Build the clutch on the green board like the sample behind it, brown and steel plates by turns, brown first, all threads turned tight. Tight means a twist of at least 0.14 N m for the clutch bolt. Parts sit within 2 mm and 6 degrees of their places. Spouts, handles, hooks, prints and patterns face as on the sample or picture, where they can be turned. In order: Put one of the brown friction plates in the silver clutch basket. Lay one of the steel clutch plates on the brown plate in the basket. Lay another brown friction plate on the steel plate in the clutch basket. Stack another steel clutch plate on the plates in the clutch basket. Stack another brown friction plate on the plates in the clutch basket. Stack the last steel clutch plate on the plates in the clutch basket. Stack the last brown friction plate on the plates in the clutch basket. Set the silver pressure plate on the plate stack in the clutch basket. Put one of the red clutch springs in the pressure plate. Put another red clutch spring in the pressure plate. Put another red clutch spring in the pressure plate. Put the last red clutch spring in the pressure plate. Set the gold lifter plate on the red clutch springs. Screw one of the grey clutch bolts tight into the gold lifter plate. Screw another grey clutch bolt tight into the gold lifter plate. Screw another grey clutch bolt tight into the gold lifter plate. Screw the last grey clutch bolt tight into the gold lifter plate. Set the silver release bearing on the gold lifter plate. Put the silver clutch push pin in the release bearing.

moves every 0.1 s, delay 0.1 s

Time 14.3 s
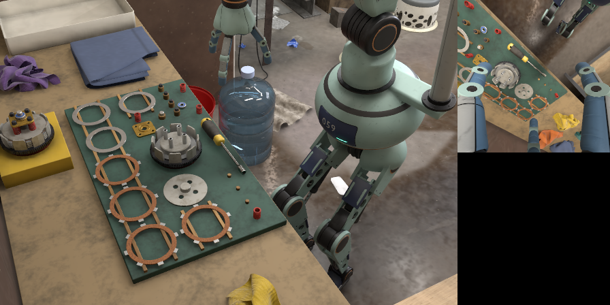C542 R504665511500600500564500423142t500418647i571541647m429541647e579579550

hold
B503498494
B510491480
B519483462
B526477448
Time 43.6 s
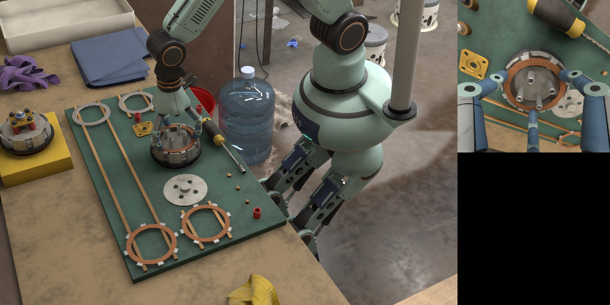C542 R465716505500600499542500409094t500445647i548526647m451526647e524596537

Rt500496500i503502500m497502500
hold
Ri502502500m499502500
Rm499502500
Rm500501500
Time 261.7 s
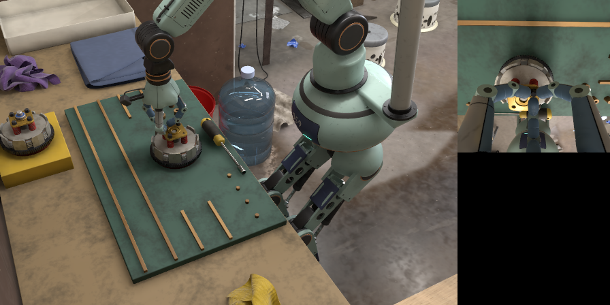C542 R459712507501600500498500600013t500485632i512507632m488506632e522597538

R500500500499445500500
R500500500499444500500
R500500501500445500500
R500500500500445500500
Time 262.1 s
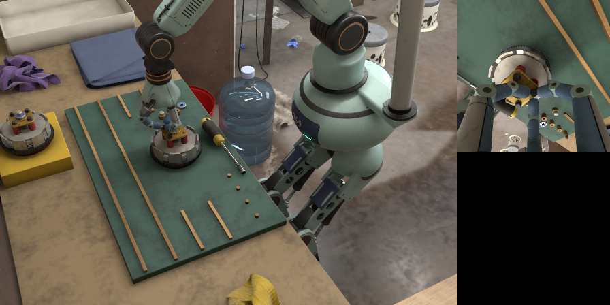C542 R459712507500600500426500567014t500485632i513508632m487507632e522597538

R499500500500444500500t500500501
R499500500500444500500
R500500500500444500500
R500500500500445499500
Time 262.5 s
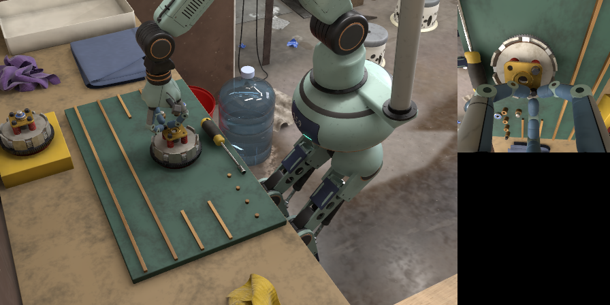C542 R459712507500600500400500490014t500485633i513508632m487507632e522597538

R500500500500445499500
R500500500499445500500
R500500500499444500500
R500500500500444500500
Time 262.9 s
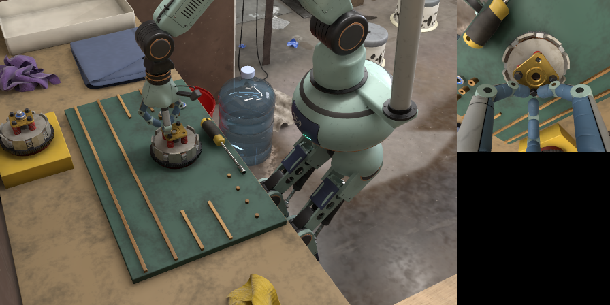C542 R459712507500600499439500421014t500485633i513508632m487507632e522597538

R500500500500445500500
R500500500500445500500
R500500500500445500500
R500500500500444500500
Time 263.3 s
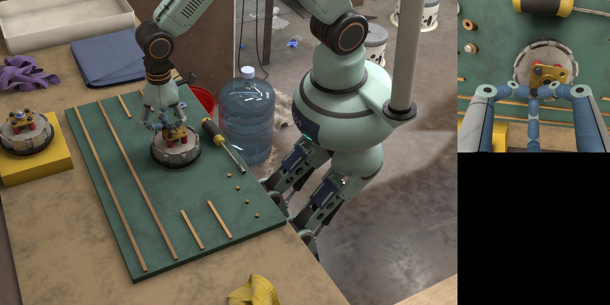C542 R459712507500600499518499402014t500485633i513508632m487507632e522597538

R500500500500445500500
R500500500500445500500
R500500500500445500500
R500500500499445500500
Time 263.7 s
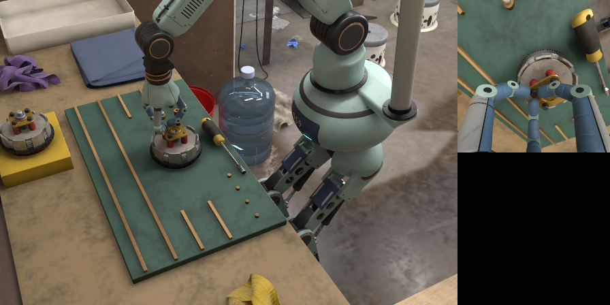C542 R459712507501600500585499447014t500485633i513508632m487507632e522597538

R500500500499448500500
R500500500500467500500
hold
hold
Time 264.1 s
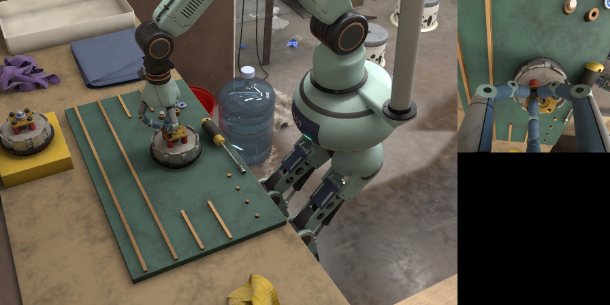C542 R459712507501600500599499513014t500485633i513508632m487507632e522597538

R500500500500500500500
hold
Rt500505500i496497500m504498500
R500500500500501500500
R500500500500504500500t500505500i496498500m504498500
R500500500500515500500t500505500i495498500m504498500
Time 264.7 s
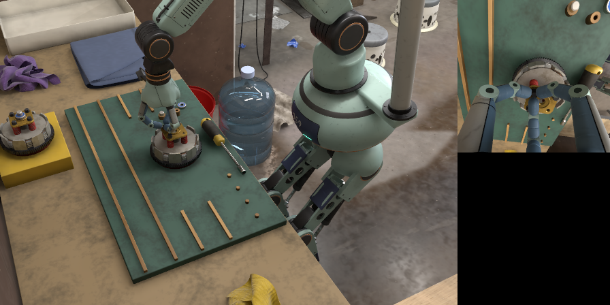C542 R459712507501600500599499514008t500488633i510506633m489506632e522597538

R500500500500528500500t500505500i499500500m504498500
R500501500500541500500t500501498i497499498m502498498
R501501500500551500500t500503496i495497495m505497495
R501501500500554500500i494497495
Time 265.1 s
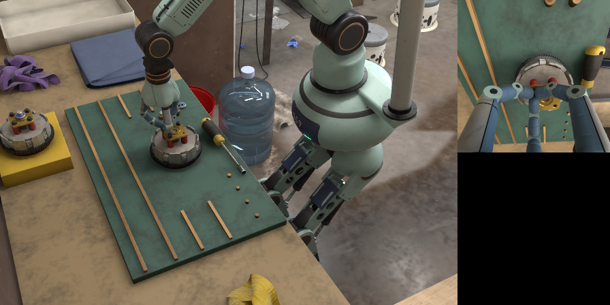C542 R459711507500600500597499475005t500491634i510505634m491506634e522597538

R500501500500555500500
R500500500501556500500i494497496m506497496
R500500500501556500500t500505497i493496495m507497495
R500500500500555500500
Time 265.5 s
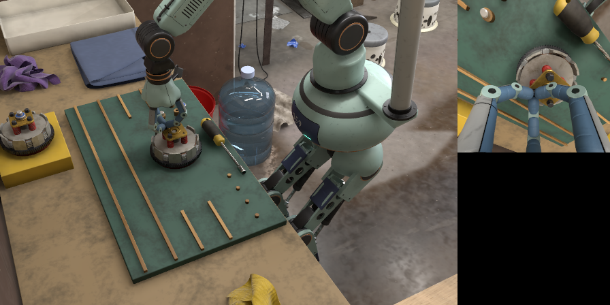C542 R459712507500600500548500412005t500491632i509505633m490505632e522597538

R499500500500555500500t500506496i492495494m508496494
R499500500500555500500
R499500499500555500500i490494493m510495493
R499500500500555500500t500507495i490494492m510495492
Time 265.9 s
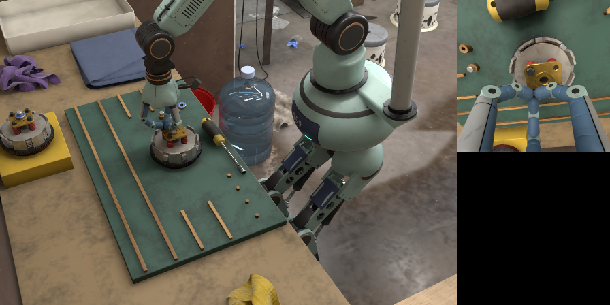C542 R459712507500600500468500405004t500491632i509505633m491505632e522597538

R499500500500556500500
R499500500500555500500t500508495i489494492m511494492
R499500500500556500500
R499500500501556500500
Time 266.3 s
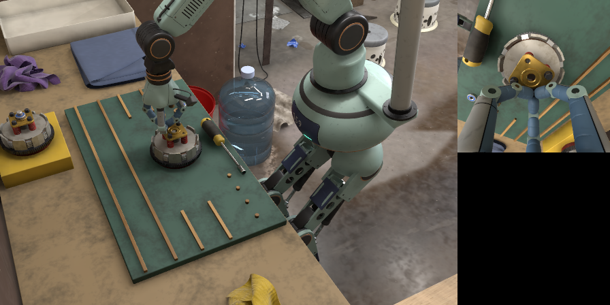C542 R459712507500600499408500460004t500491632i509505633m491505632e522597538

R499500500501556500500
R499500500500555500500
R499500501500555501500
R499500501500556501500
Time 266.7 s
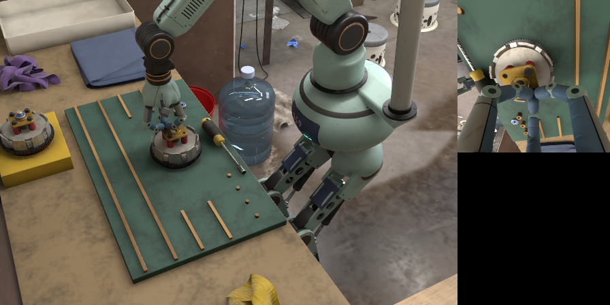C542 R459712507501600500409501540004t500490633i509505633m491505633e522597538

R499500501500555500500
R499500501500555500500
R500500501501555500500
R500500501501556500500
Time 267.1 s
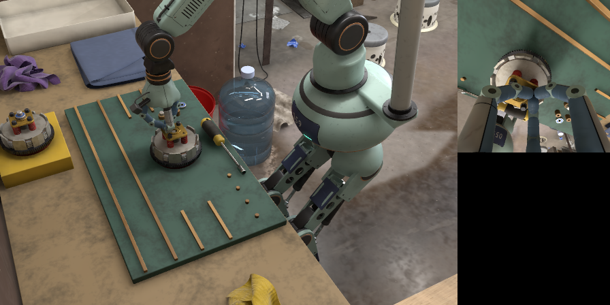C542 R459712507500600500467500595004t500490633i509505633m491505633e522597538

R500500501500552500500
R500500501500532500500
R500500501500511500500
hold
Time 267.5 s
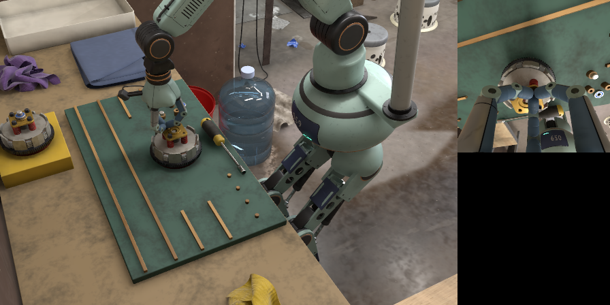C542 R459712507500600500533500594004t500490633i509505633m491505633e522597538

R500500501500500500500
Rt500506496i491495493m509496493
R500500500500499500500t500502499i497498498m503499498
R500500500500495500500t500499500i501501500m499501500
R500500501500485500500t500496500i503502500m497502500
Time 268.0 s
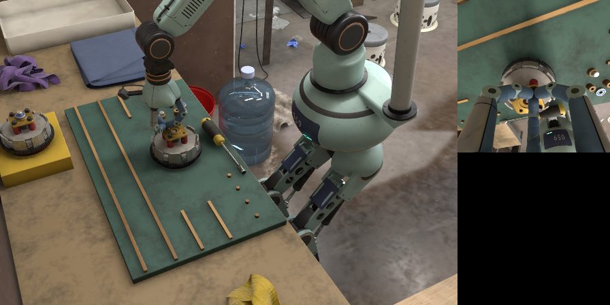C542 R459712507500600500536500593004t500490633i509505633m491505633e522597538

R500500500500474500500t500494500i505503500m495503500
R500500500500465500500t500494500
R500500500500462500500t500497500
R500500500500461500500
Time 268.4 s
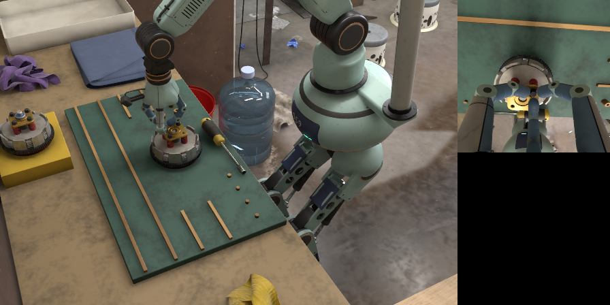C542 R459712507500600500495500600015t500484633i513507633m486508633e522597538

R500500500500460500500
R500500500500461500500
R500500500500463500500
R500500500500477500500
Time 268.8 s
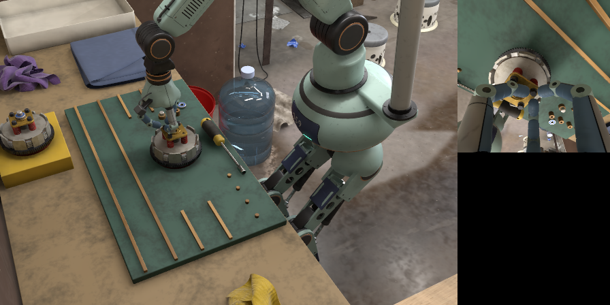C542 R459712507500600500447500585016t500484633i514508633m486508633e522597538

R500500500500492500500
hold
hold
Rt500506500i495497500m505497500
hold
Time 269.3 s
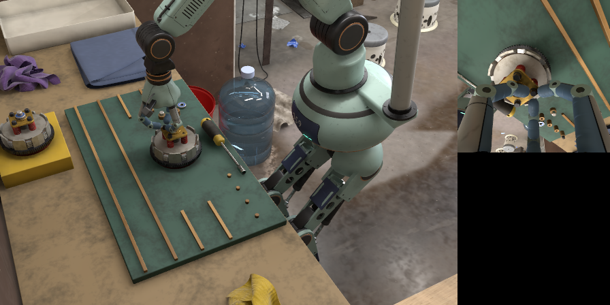C542 R459712507500600500430500572016t500484633i514508633m486508633e522597538

Rt500506500i495497500m505497500
Rt500505499i495497499m505497499
Rt500500499i495497499m505497499
Rt500501499i498499499m501500499
Rt500508494i489494491m510494491
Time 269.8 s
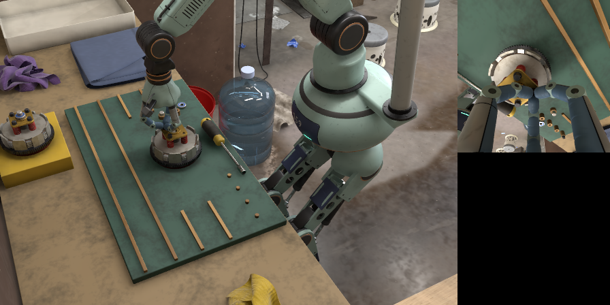C542 R459712507500600500430500572004t500490634i509505634m491505634e522597538

Rt500516488i481490481m519490482
Rt500520483i476487473m524487474
hold
Rt500519484i475486473m524486474
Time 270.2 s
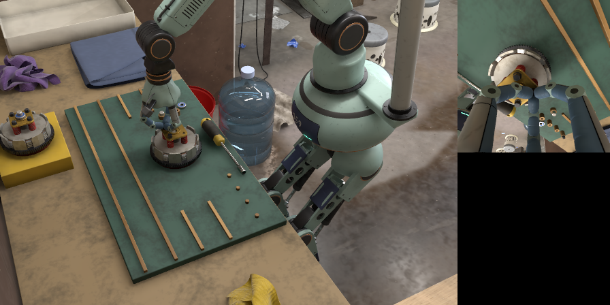C542 R459712507500600500431500572004t500490633i509505634m491505633e522597538

hold
hold
R500500500500507500500
R500500500500515500500
R500500500500518500500
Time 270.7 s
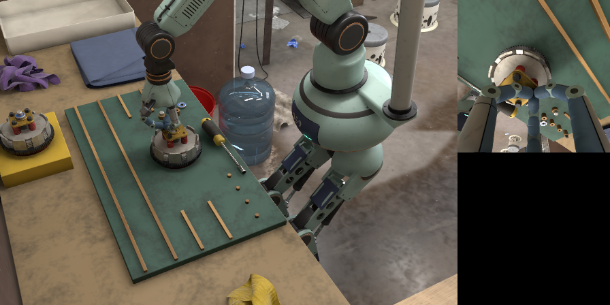C542 R459712507500600500436500577004t500490633i509504634m491505633e522597538

R500500500500519500500
R500500500500519500500
R500500500500518500500
R500500500500518500500
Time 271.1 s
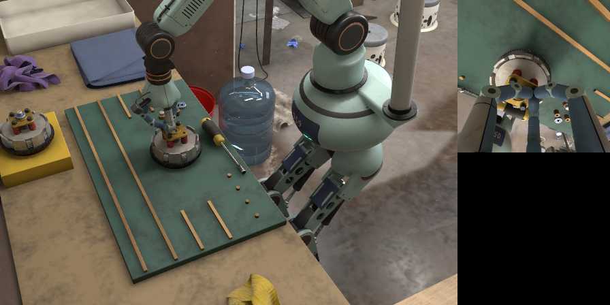C542 R459712507500600500459500591004t500490633i509504634m492505633e522597538

R499500500500517500500
R499500500500516500500
R499500500500515500500
R499500500500513500500
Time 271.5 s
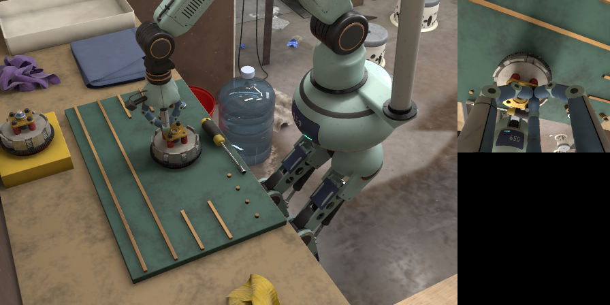C542 R459712507500600500483500598004t500490633i509504634m492505633e522597538

R499500500500512500500
R499500500500511500500
R499500500500511500500
R499500500500510500500
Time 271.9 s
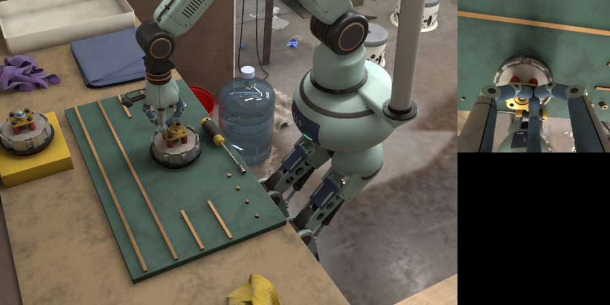C542 R459712507500600500499500600005t500490633i510504634m492506633e522597538

R499500500500510500500i474488472m523484473
R499500500500509500500
R499501500500507500500
R499501500500504500500
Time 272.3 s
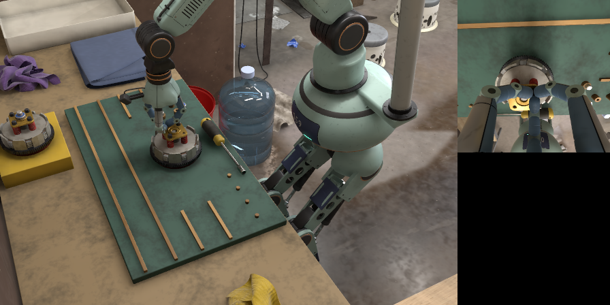C542 R459711507500600500513500599005t500490634i510504634m492506634e522597538

hold
hold
R499500500500506500500
R499500500500512500500i472489472m522482473
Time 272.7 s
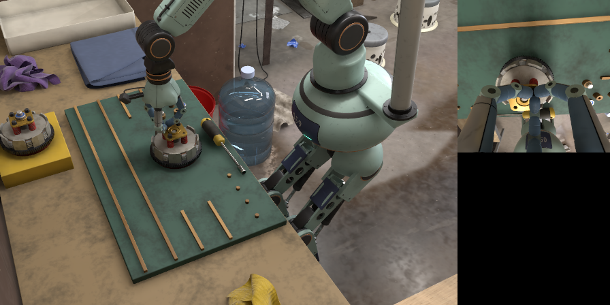C542 R459711507500600500516500599005t500490634i510503634m492507634e522597538

R499501500500515500500
R499501500500515500500
R499501500500513500500
R499501500500512500500
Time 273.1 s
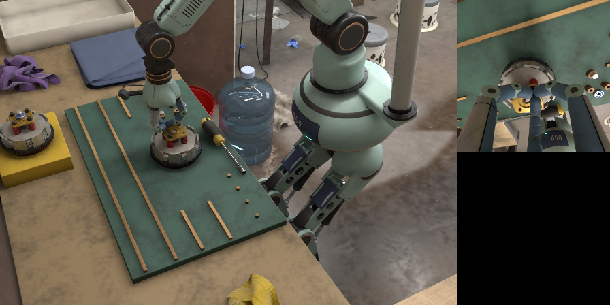C542 R459711507500600500536500593006t500489634i511503634m492508634e522597538

R499501500500511500500i471491471m521480472
R499501500500509500500
R499501500500506500500
hold
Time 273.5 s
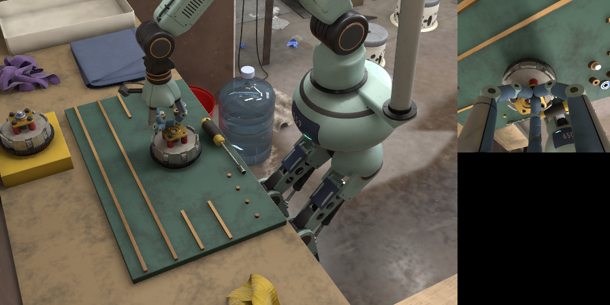C542 R459711507500600499549500587006t500489634i511502634m492508634e522597538

Ri471493471m521478472
hold
Rt500515488i476491478m519484479
Rt500506496i491498494m507493494
Rt500499500i501500500m500501500
Rt500497500i503502500m497502500
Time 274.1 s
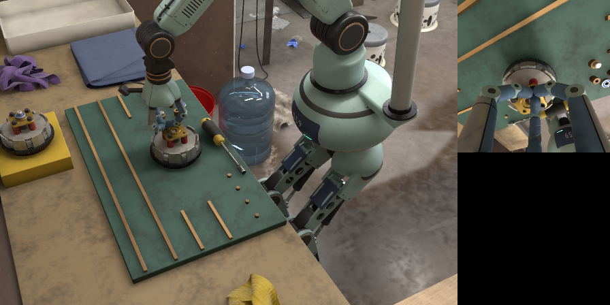C542 R459711507500600499550500587006t500489634i511502634m492508634e522597538

Rt500494500i505503500m496503500
R500500500t500493499i506505499m493503499
Rt500496499i503504499m495501499
Ri501503499m497499499
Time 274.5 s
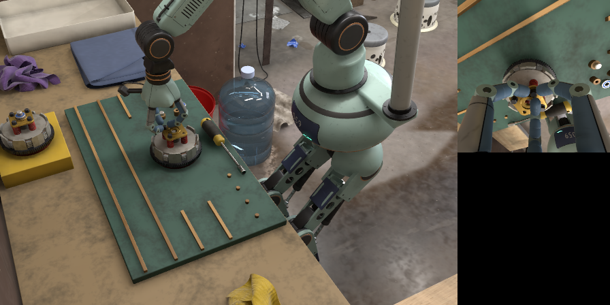C542 R459712507500600499550500587017t500483633i515506633m487510633e522597538

hold
Ri499501500
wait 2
R500494501500499500500
R499489504500495500500
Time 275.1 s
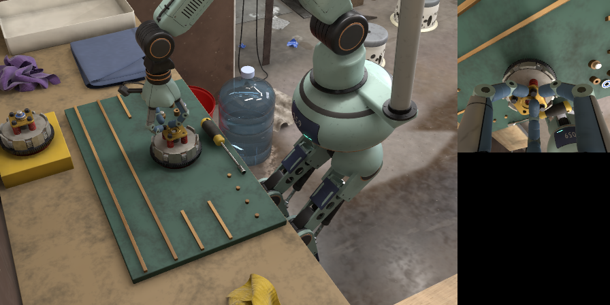C542 R459711507500600499550500587019t500482633i515508633m485509633e522597538

R498491515500481500500
R496496527500467500500
R495499534500459500500
R494501537500456500500
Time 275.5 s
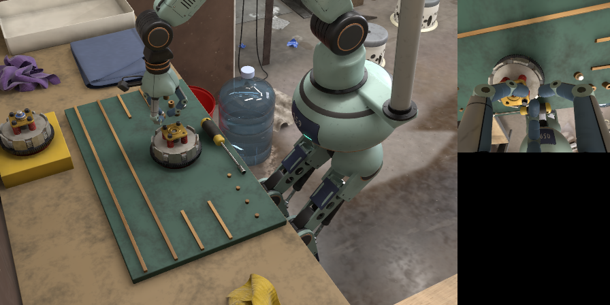C542 R458708515500600499517501599019t500482633i515508633m485509632e524595541

R495502536501456500500
R494502536501456500500
R494502536500455500500
R495502536500455500500
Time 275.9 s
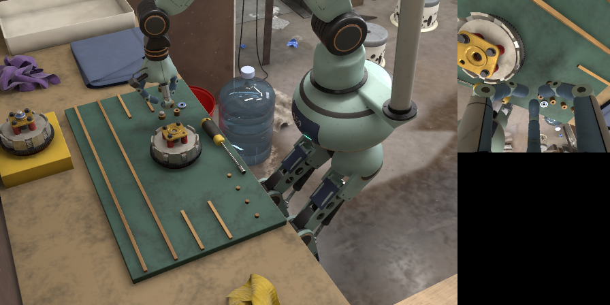C542 R455709531500600500453500588018t500482633i515508633m485509632e523594547

R495502536500455500500
R495502536500455500500
R494503535501456500500
R494503536501456501500
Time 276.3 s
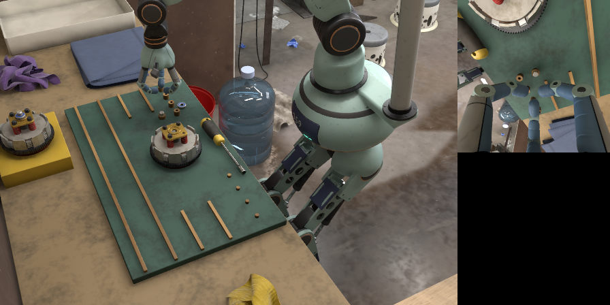C542 R453710546500600499408500540018t500482633i515508633m485509632e522593552

R495502535500456500500
R495502535500456500500
R494502536501455500500
R494503536501455501500
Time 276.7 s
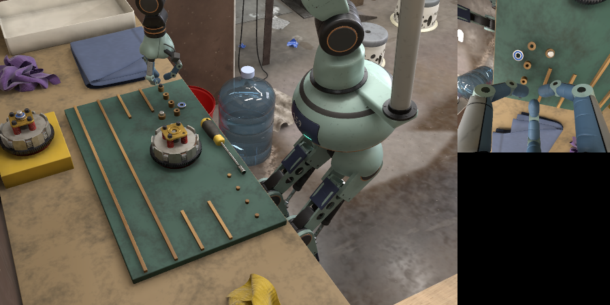C542 R450711562500600499403499475018t500482633i515508633m485509632e520594558

R495509534500457501500
R495515531500460500500
R496521522501472500500
R498523511501485500500
